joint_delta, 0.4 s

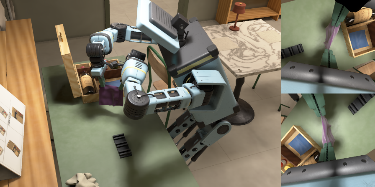R joints 124 13 -83 81 -77 99 90, 506 -19 201, -14 5 -99, 35 94 -1, 2. L joints 124 22 -81 125 79 -93 82, 412 19 203, 35 -13 -93, -35 -94 0, 2. Torso joints 390. Base. Camera 546 1307 1192, -14 -77 -62, -99 16 3

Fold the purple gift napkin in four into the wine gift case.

R509589507568516495636501 L491491524449522545311499 B500500500
